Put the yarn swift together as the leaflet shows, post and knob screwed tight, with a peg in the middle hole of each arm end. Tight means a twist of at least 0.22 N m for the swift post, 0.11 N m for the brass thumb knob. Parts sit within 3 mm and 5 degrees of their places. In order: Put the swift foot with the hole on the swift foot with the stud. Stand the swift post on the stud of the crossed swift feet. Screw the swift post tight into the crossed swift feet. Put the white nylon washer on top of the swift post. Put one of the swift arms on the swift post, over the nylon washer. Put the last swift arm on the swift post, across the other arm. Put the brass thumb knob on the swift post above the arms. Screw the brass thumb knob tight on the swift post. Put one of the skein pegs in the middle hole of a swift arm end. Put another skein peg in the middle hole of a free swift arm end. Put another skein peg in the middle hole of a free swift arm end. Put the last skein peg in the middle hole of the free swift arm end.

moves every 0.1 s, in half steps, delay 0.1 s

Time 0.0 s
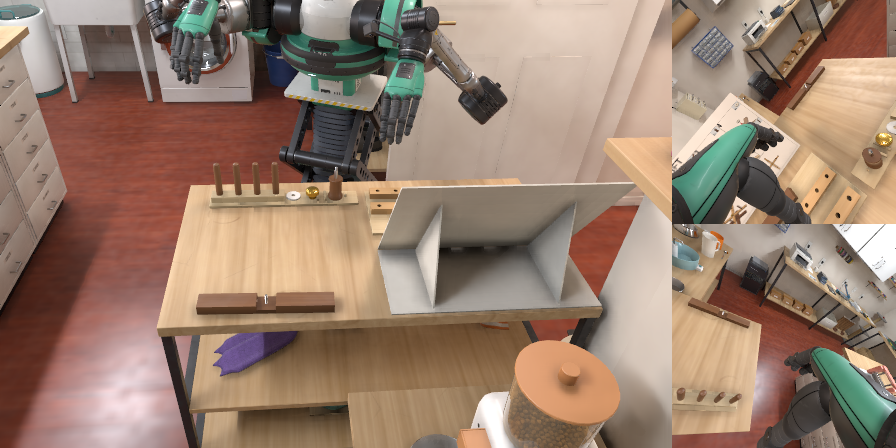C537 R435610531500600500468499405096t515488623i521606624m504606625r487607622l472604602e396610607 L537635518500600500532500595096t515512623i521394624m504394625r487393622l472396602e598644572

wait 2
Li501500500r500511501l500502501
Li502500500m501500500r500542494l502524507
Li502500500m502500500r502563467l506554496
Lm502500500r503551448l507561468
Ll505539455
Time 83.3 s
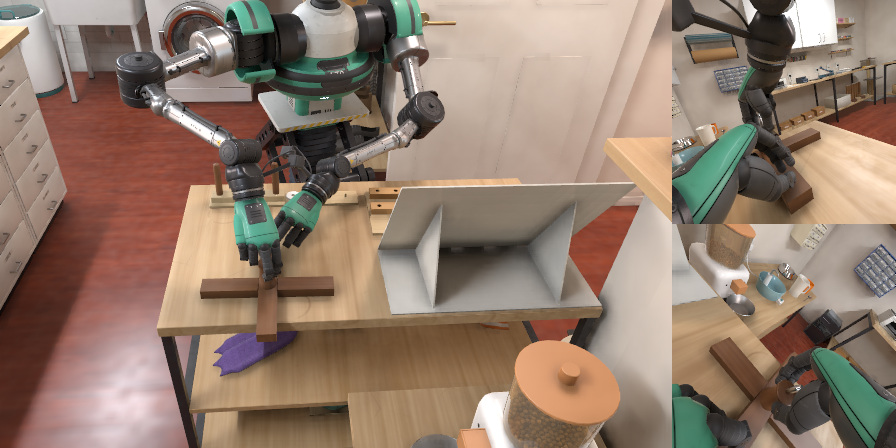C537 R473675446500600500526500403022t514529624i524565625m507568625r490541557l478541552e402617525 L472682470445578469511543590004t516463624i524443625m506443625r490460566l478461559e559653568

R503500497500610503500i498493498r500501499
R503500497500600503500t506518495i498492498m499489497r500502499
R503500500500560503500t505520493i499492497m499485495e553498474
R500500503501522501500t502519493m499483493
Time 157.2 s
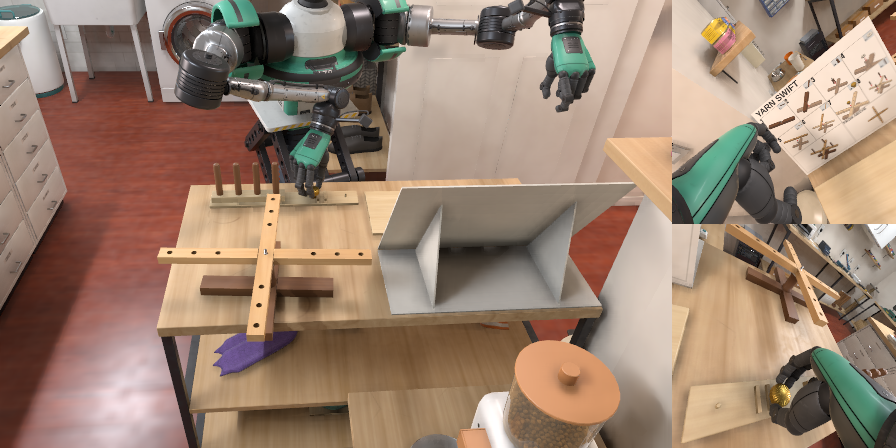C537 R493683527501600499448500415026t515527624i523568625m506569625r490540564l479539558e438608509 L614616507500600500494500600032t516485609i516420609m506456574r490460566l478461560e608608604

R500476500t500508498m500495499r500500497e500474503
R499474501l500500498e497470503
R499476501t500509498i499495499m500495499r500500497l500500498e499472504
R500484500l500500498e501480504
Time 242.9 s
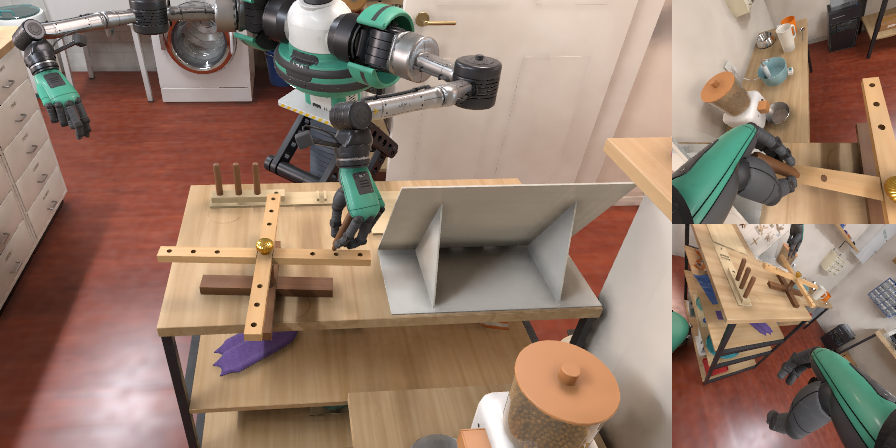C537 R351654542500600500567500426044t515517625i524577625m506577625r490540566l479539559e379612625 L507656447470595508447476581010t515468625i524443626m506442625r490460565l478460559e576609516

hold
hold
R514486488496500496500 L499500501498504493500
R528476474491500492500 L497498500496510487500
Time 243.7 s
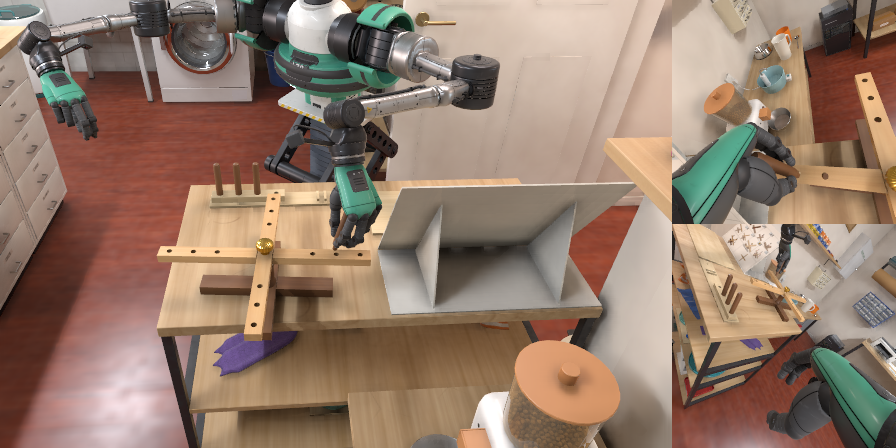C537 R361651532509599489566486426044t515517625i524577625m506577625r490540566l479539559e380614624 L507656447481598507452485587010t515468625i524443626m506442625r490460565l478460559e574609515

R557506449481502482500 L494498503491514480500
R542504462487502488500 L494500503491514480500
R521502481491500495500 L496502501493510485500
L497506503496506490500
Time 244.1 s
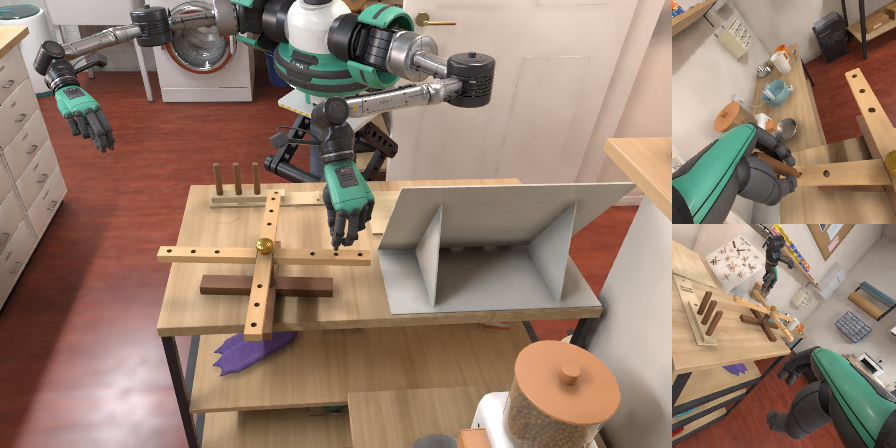C537 R374652520522595476562467429044t515517625i524577625m506577625r490540566l479539559e380619622 L506656447497600501461498592010t515468625i524443626m506442625r490460565l478460559e571607514

R500500500 L499504501497504494500
hold
hold
L501504501
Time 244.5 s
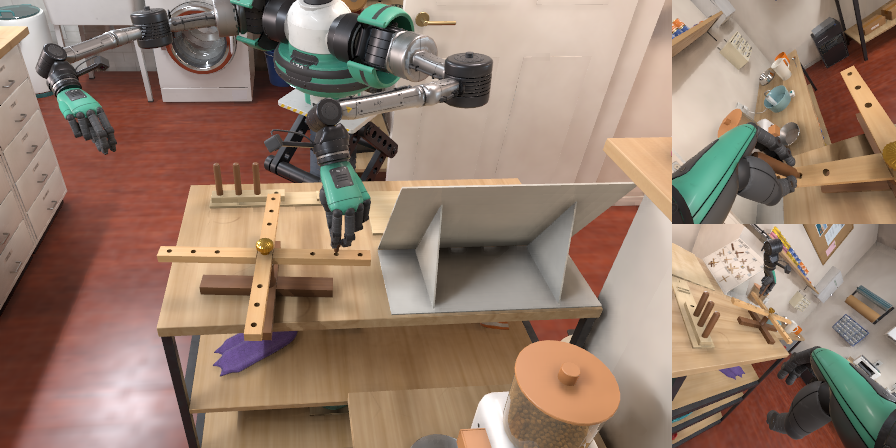C537 R375652519522594474562466430044t515517625i524577625m506577625r490540566l479539559e381620622 L506657447502600499464502593010t515468625i524443626m506442625r490460565l478460559e570607514

L501506501
L500508500
L500508500
L500508500
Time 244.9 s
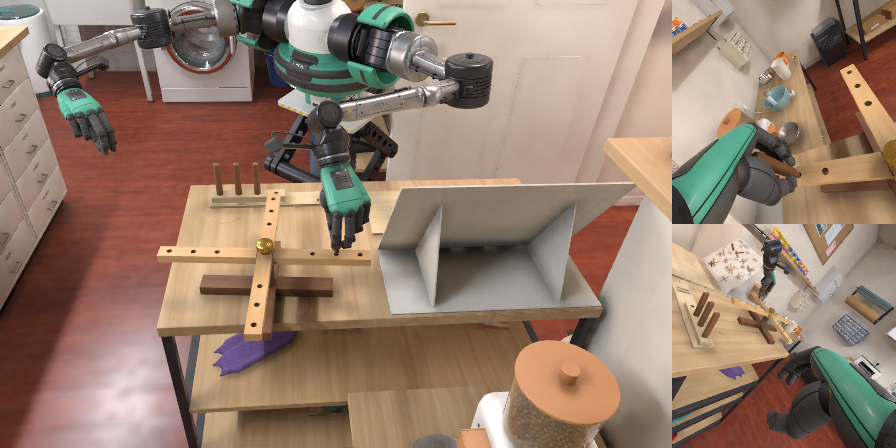C537 R375652519522594474562466430044t515517625i524577625m506577625r490540566l479539559e381620622 L506658447502600499464502593010t515468625i524443626m506442625r490460565l478460559e571607514

L501506501
L501504501
hold
hold
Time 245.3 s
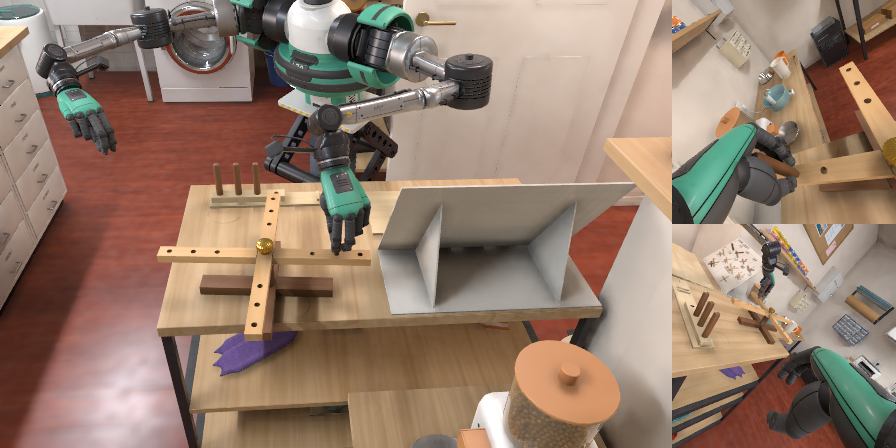C537 R375652519522594474562466430044t515517625i524577625m506577625r490540566l479539559e380620622 L506660447502600499464502593010t515468625i524443626m506442625r490460565l478460559e571608514

hold
L500506500
L500512500
L500512500
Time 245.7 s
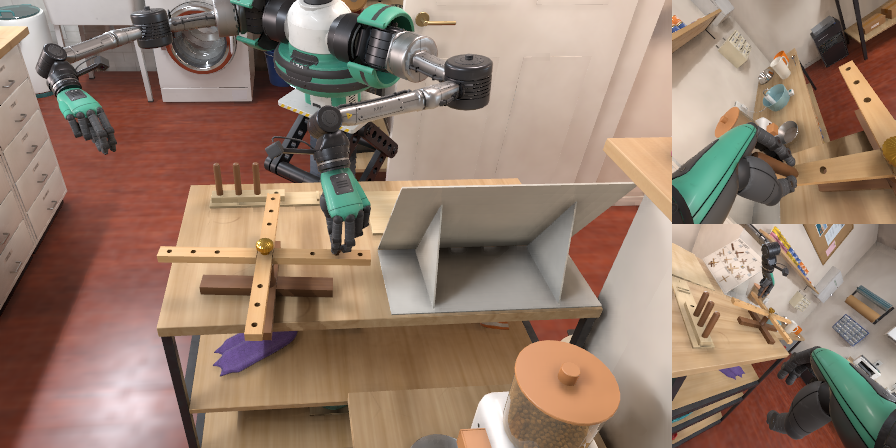C537 R375652519522594474562466430044t515517625i524577625m506577625r490540566l479539559e380620622 L506661447502600499464502593010t515468625i524443626m506442625r490460565l478460559e571608514

L500508500
L500504500
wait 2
Lt500499500
Lt499500500i500501500m500501500
Lt500501500i500499500m500499500
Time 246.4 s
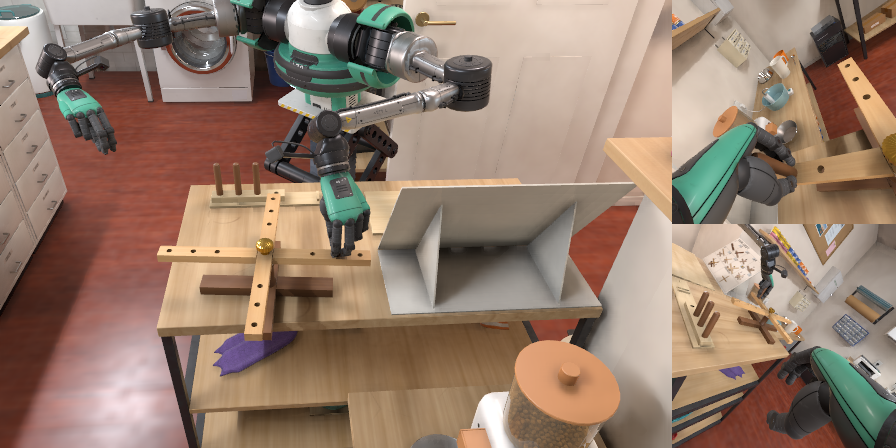C537 R375652519522594474562466430044t515517625i524577625m506577625r490540566l479539559e380620622 L506662447502600499464502593011t515468625i524443626m506442625r490460565l478460559e570608513

Lt500502500i500498500m500498500
Lt500503500i500497500m500497500
Lt500503500i500496500m500496500
Lt500507500i500489500m500491500
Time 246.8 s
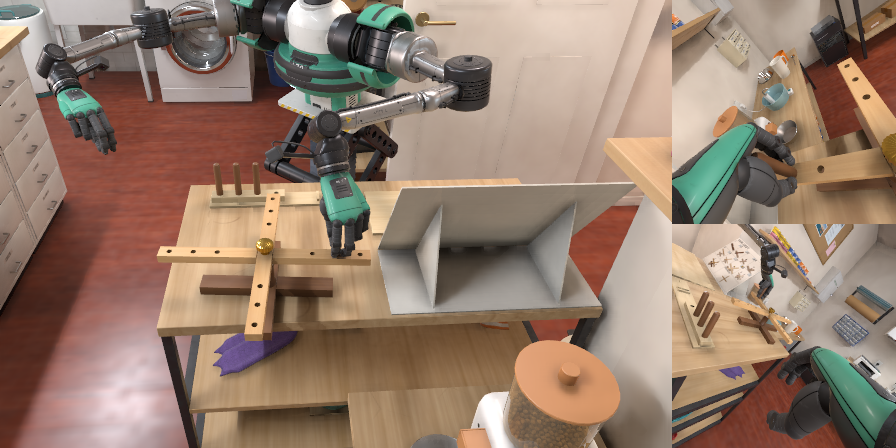C537 R375652519522594474562466430044t515517625i524577625m506577625r490540566l479539559e380620622 L506662447502600499464502593014t515470625i524441626m506440625r490460565l478460559e570608513

Lt501507500i500489500m500490500r500500501
Lt501504500m500493500
Li499497500l500501501
hold
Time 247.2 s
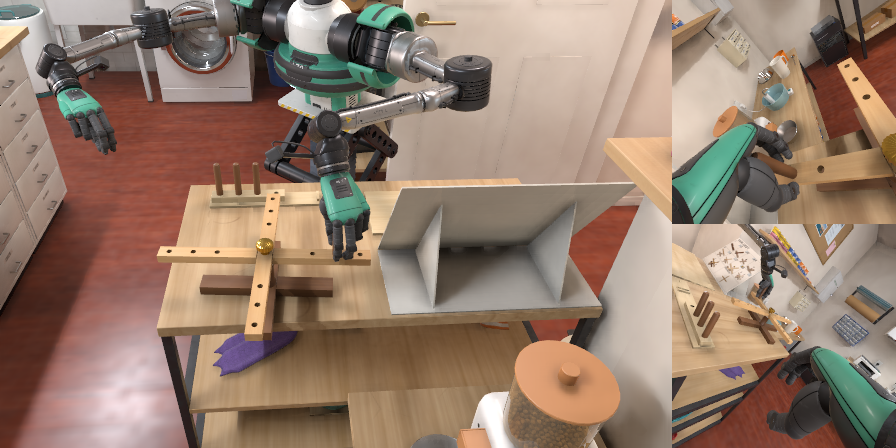C537 R375652519522594474562466430044t515517625i524577625m506577625r490540566l479539559e380620622 L506662447502600499464502593032t515477625i524430626m506430625r490460566l478461559e570608513

hold
L501484501
L501458501
L500428500
Re500502500 L499406501e496474501
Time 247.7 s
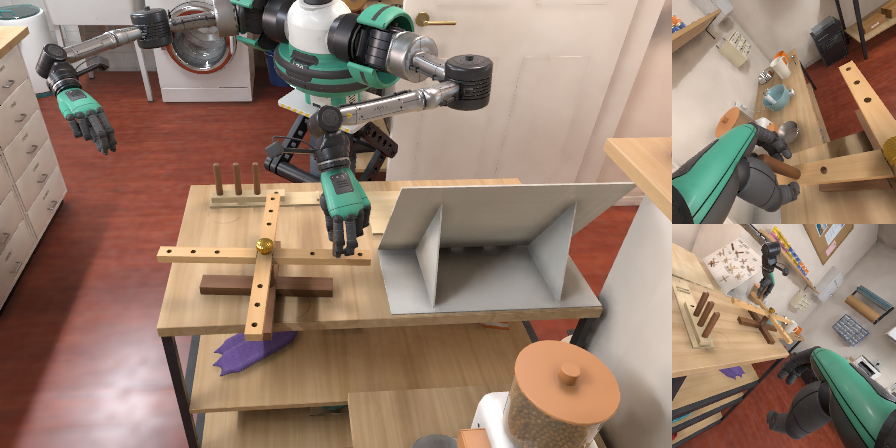C537 R375652519522594474562466430044t515517625i524577625m506577625r490540566l479539559e380620622 L506658447502600499464502593032t515477625i523430626m506430625r490460566l478461560e571608514

L489402514500504500500e497472503
R501500501 L475412537500508500500e496478501
L460444562500514500500e496482501
L451482580503518500500
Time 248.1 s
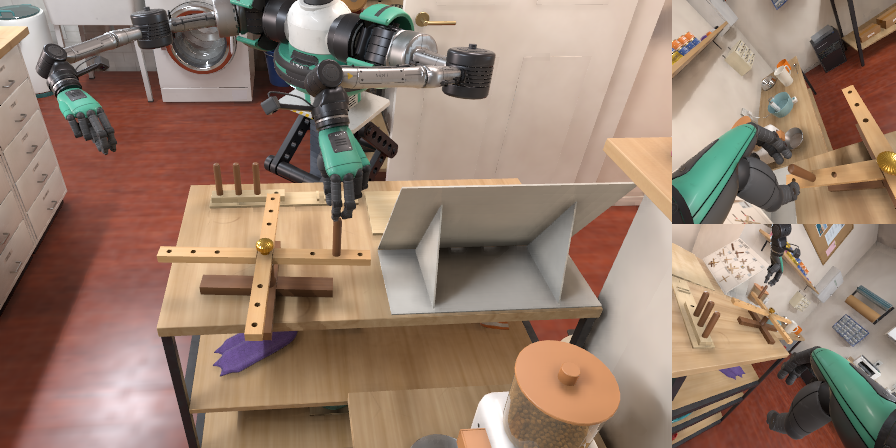C537 R375652519522594474562466430044t515517625i524577625m506577625r490540566l479539559e380620622 L503639451501600498466502594032t515477625i523430626m506430625r490460566l478461560e570603514

L445510589503520500500
L444522590501520501500
L444526590501520501500
L444528590503522500500
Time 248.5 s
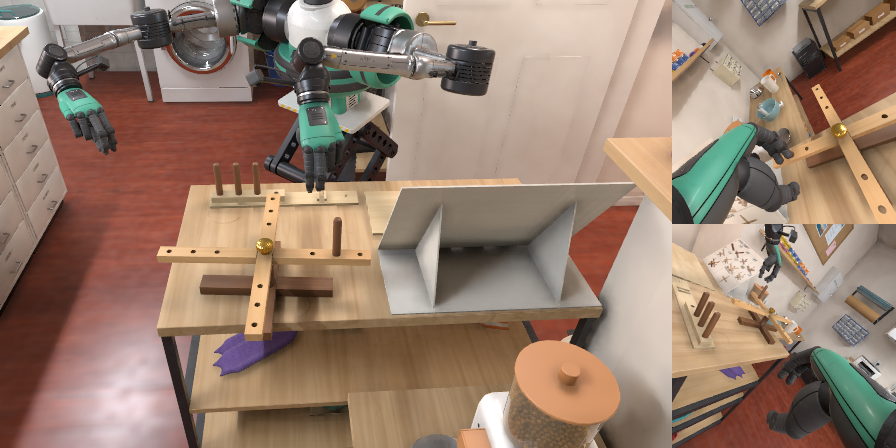C537 R375652519522594474562466430044t515517625i524577625m506577625r490540566l479539559e380620622 L491639472501600498482502598032t515477625i523430626m506430625r490460566l478461560e569602513

L444526590503522500500e473488491
L444526590503520500500e470486488
L445524589501520501500e460490487
L444524590501520501500e450488485
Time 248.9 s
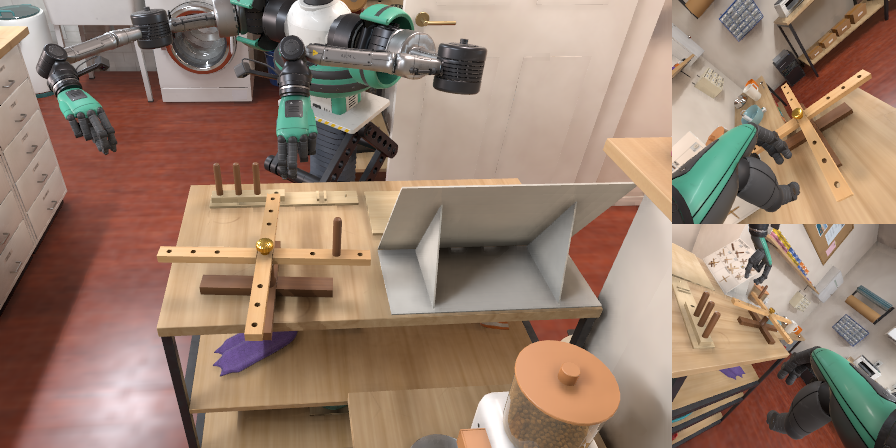C537 R375652519522594474562466430044t515517625i524577625m506577625r490540566l479539559e380620622 L480644489501600499496501600032t515477625i523430626m506430625r490460566l478461560e564600512

L444526590503520500500e446486484
L445524589503522500500e438486487
L445524589501522501500e433488489
L447526587501520501500e425490492
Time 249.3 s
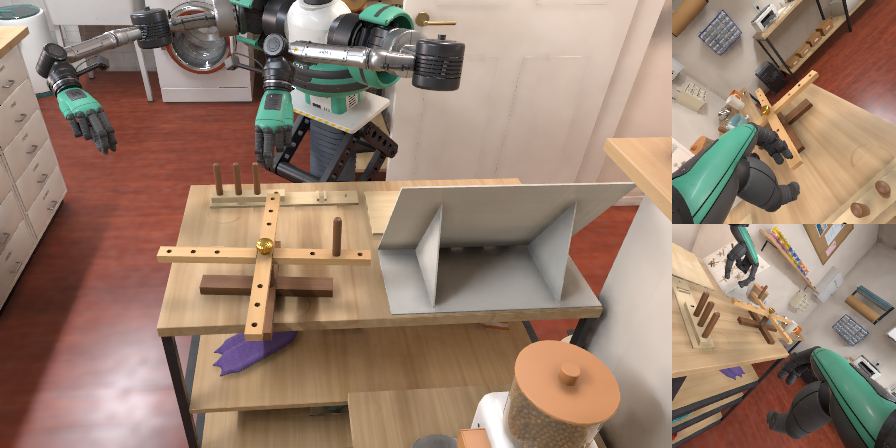C537 R375652519522594474562466430044t515517625i524577625m506577625r490540566l479539559e380620622 L466650511500600499514500599032t515477625i523430626m506430625r490460566l478461560e548596508

L459530569501516501500
L478538537
L493534513
L499516504
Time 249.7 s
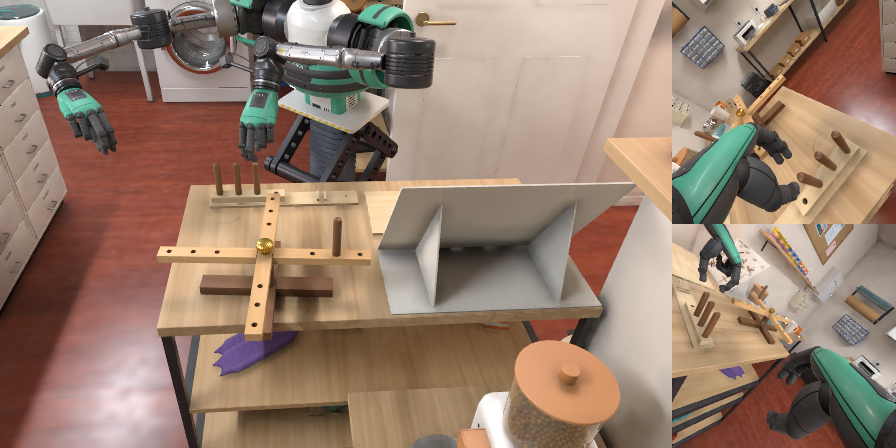C537 R375652519522594474562466430044t515517625i524577625m506577625r490540566l479539559e380620622 L459656523500600500523500597032t515477625i523430626m506430625r490460566l478461560e539597507

L500502500500502500500
L500498500
hold
L500512500
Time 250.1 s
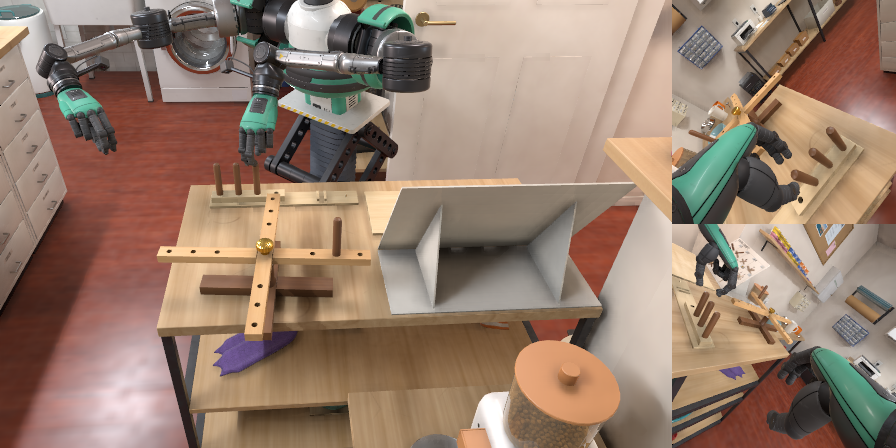C537 R375652519522594474562466430044t515517625i524577625m506577625r490540566l479539559e380620622 L458658524500600500523500597032t515477625i523430626m506430625r490460566l478461560e538598507

L501534499
L503554500
L503564500
L500560500e486520497
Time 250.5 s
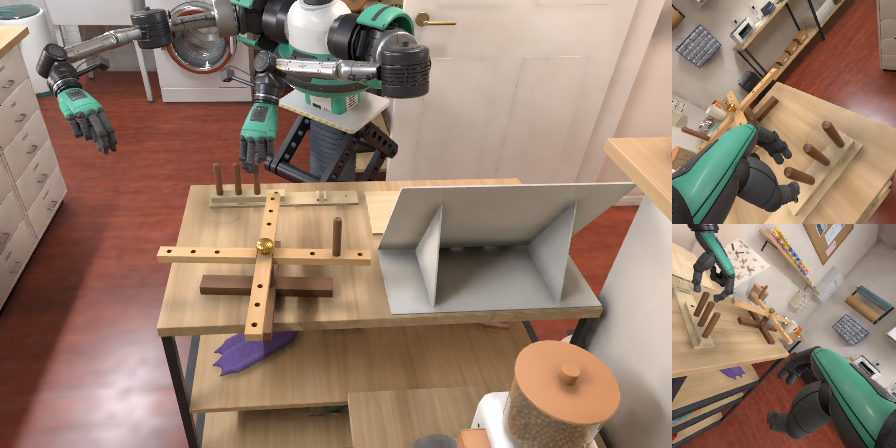C537 R375652519522594474562466430044t515517625i524577625m506577625r490540566l479539559e380620622 L458665523500600500523500597032t515477625i523430626m506430625r490460566l478461560e537601506

L500546500
L501526501
L501510501
hold
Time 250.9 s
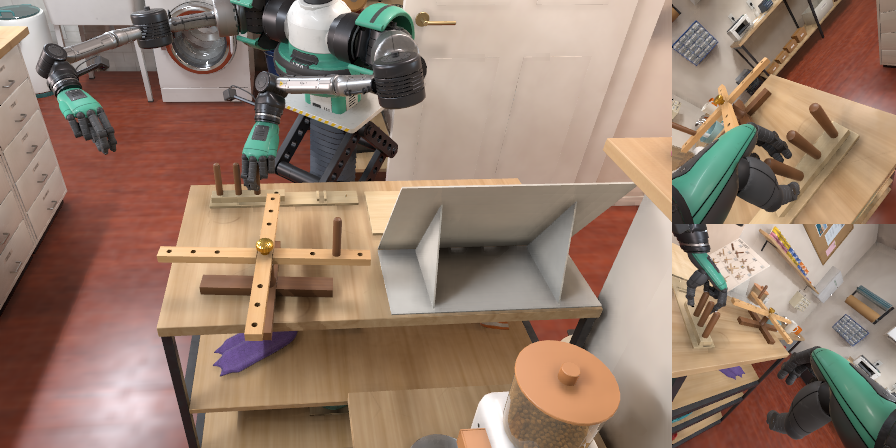C537 R375652519522594474562466430044t515517625i524577625m506577625r490540566l479539559e381620622 L458675523500600500523500597032t515477625i523430626m506430625r490460566l478461560e535605505

hold
Lt500493500i500507500m500506500
Li500512500m500511500
L500500500t500493500i500507500
Lt500494500i500506500
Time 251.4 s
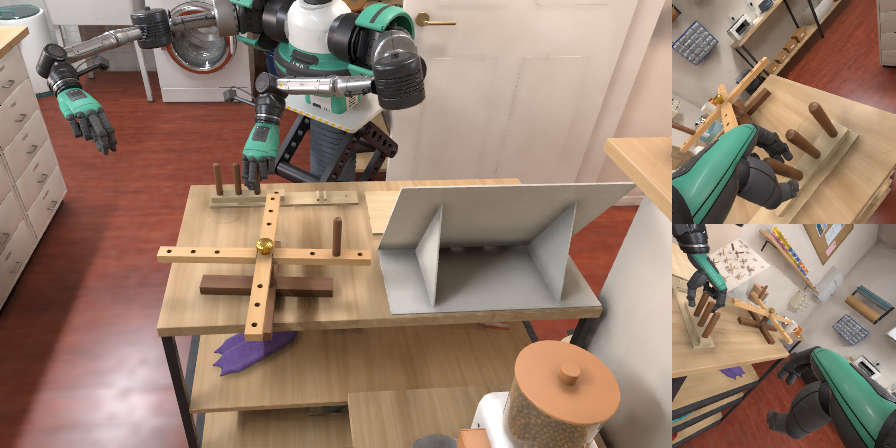C537 R375652519522594474562466430044t515517625i524577625m506577625r490540566l479539559e381620622 L459676523500600500523500597018t515471625i524438626m506437626r490460566l478461560e535605505

Lt500497500i500502500m500501500
Lt500495498i500505498m500502499r500500499l501500499
L500492500t500497499i500501499m500501500r499500500l501500500
L500478500r499500500
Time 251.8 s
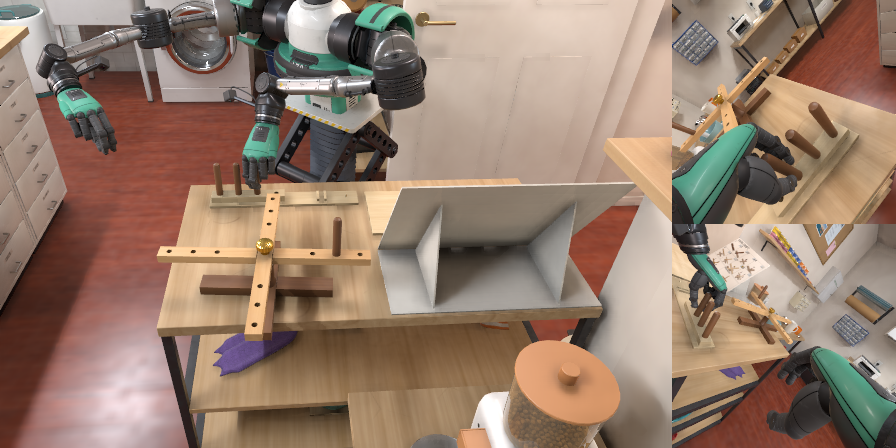C537 R375652519522594474562466430044t515517625i524577625m506577625r490540566l479539559e381620622 L458676523500600500523500597011t515467625i524441626m506441625r490460566l478461560e535605505

L500470500t500497500i500502500m500501500
L500470500t501492498i499505499m500504498r501499498l500499498
L501478501t501488496i499508498m500506497r501500497l501500497
Lt501490497i499506498m500504498l501500497
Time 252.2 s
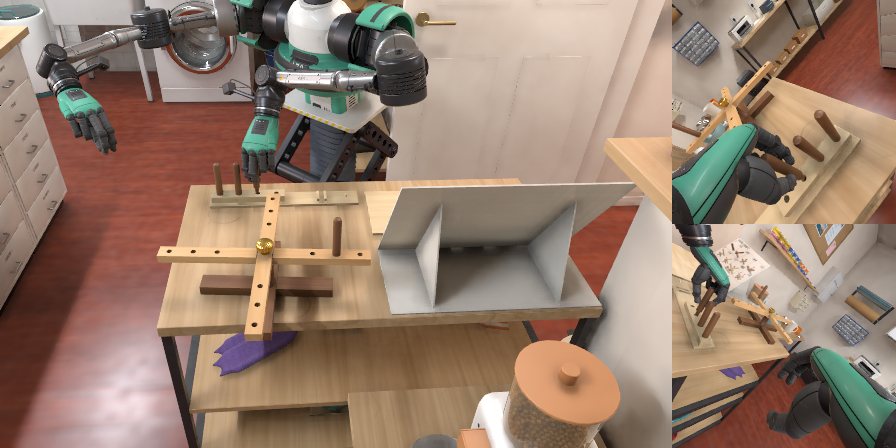C537 R375652519522594474562466430044t515517625i524577625m506577625r490540566l479539559e381620622 L458670523500600500523500597009t515466624i524442626m506442625r490459565l479461559e536603506

Lt501492498r500500497l501500497
L500500500t500494498i499504498m500503499r500500497
Lt500495499i499503499r500500497l500500498
L498490493t501496499m500502500r500499498l500499498
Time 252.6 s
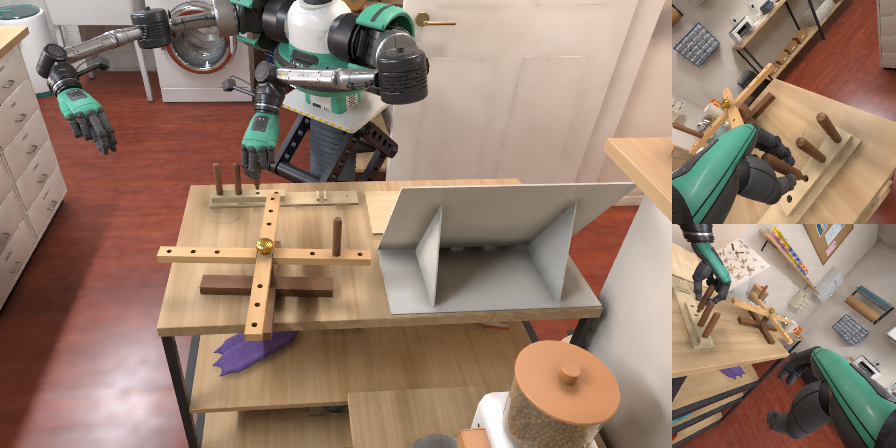C537 R375652519522594474562466430044t515517625i524577625m506577625r490540566l479539559e381620622 L459669523500600500523500597009t515466624i524442625m507442625r490460561l479461555e536603506

L494472480l500499499
L489464456
L482468427499498501500t500497499i500502499m500501499r499499501l500500501e523488502
L478476410l500500502e520490502
